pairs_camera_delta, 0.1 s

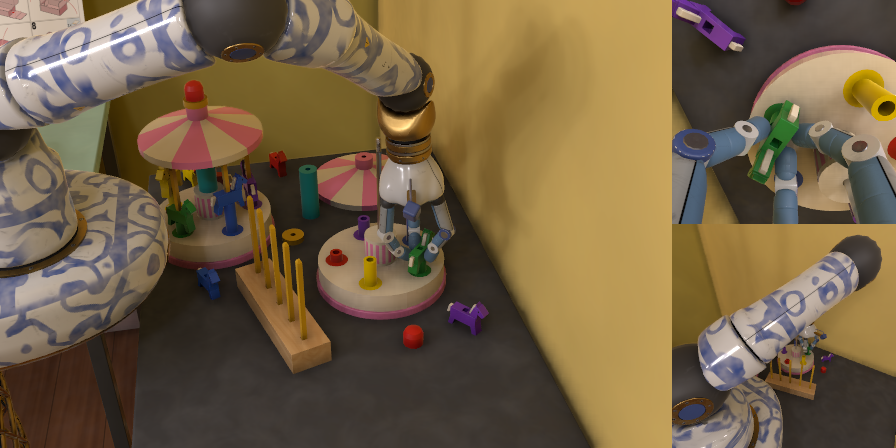R 113 34 1191, 11 85 52, -83 -21 52, 17, tips 0 -21 148, 11 9 146, -12 9 146. Base. Camera 759, -4 -84 -55

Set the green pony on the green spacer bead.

position x=+0 y=+0 z=+0 grip=+6 thumb thumb_x=+0 thumb_y=-3 thumb_z=+0 index index_x=+5 index_y=+2 index_z=+0 middle middle_x=-5 middle_y=+2 middle_z=+0 | base forward=+0 left=+0 turn_left=+0.0
